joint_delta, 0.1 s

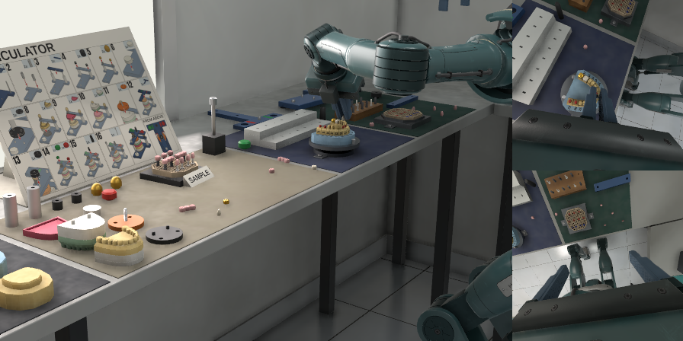R joints 143 38 -103 109 -44 97 -111, 325 -135 291, 0 0 -100, 0 -100 0, 110. L joints 122 81 -121 118 -58 64 -52, 386 254 92, 9 -58 -81, -99 -17 1, 7. Torso joints 272. Base. Camera -544 1789 553, 57 -76 -31, -80 -61 0

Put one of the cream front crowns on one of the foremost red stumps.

L493489498502499489507501
